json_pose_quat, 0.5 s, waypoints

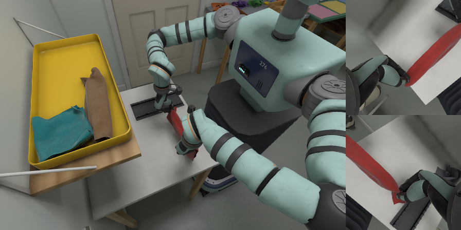R 392 -78 131, -59 6 -81, 81 4 -59, 0, tips 12 30 105, 17 42 105, 3 43 105. L 392 116 138, -59 -7 -80, -81 3 59, 0, tips 9 -34 104, 16 -36 103, 4 -43 106. Base. Camera 583 335 709, -26 -53 -80, -91 41 3
{"right": {"position": [0.392, -0.078, 0.131], "rotation": [0.244, -0.667, -0.677, 0.192], "gripper": 0.000, "thumb": [0.012, 0.030, 0.105], "index": [0.017, 0.042, 0.105], "middle": [0.003, 0.043, 0.105]}, "left": {"position": [0.392, 0.116, 0.138], "rotation": [0.246, 0.668, -0.675, -0.192], "gripper": 0.000, "thumb": [0.009, -0.034, 0.104], "index": [0.016, -0.036, 0.103], "middle": [0.004, -0.043, 0.106]}, "base": [0.000, 0.000, 0.000]}

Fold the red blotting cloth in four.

{"right": {"position": [0.392, -0.079, 0.130], "thumb": [0.015, 0.054, 0.095], "index": [0.016, 0.028, 0.099], "middle": [0.004, 0.035, 0.101]}, "left": {"position": [0.393, 0.115, 0.139], "rotation": [0.246, 0.668, -0.676, -0.192], "thumb": [0.014, -0.051, 0.097], "index": [0.016, -0.029, 0.100], "middle": [0.004, -0.035, 0.102]}}
